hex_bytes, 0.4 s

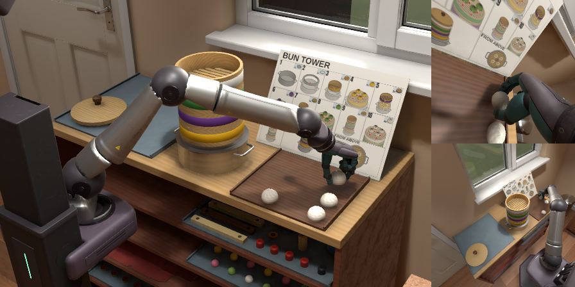R 291 990 1433, 5 100 -7, 86 -1 51, 39, tips 15 18 124, 24 72 125, 7 72 125, -10 40 61, -21 40 55. Base. Camera 1045, -2 52 86, 100 5 0

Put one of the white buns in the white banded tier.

ABA6FB4237AF7F9549C1F800800800800800800800800800800800800800800800800800800
